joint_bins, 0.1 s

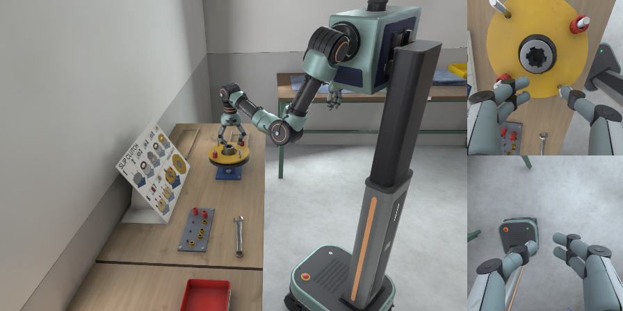R joints -8 28 121 29 -109 105, 363 -322 1040, 0 0 -100, 0 -100 0, 22, tips 0 -20 145, 12 19 146, -12 19 147. L joints 12 12 97 12 -109 51, 476 305 1023, 0 1 -100, -65 -76 -1, 43, tips 0 31 146, 12 -30 147, -12 -29 146. Torso joints 931. Base. Camera -502 1142 1699, 66 -56 -50, -67 -74 -4

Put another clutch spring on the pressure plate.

128 128 128 128 128 128 44 128 128 128 128 128 128 128 128 128 121 147 129 148 135 138 88 128 128 128 128 128 128 128 128 128 128 128 128 128
